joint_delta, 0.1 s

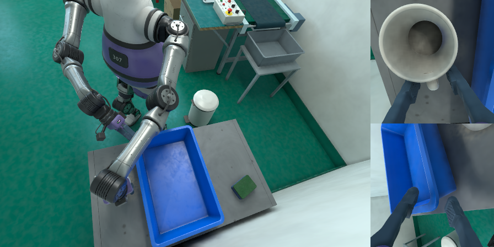R joints 66 -21 -64 51 -104 54 57, 482 320 998, 0 79 -61, 1 -61 -79, 46. L joints 82 23 -57 24 -120 95 -126, 677 402 975, 0 0 -100, -83 56 0, 44. Torso joints 259. Camera 680 551 1693, -47 -11 -88, -46 88 14

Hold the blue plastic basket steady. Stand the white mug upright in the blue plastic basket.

R500496499494499496499500 L492499498497501490494500
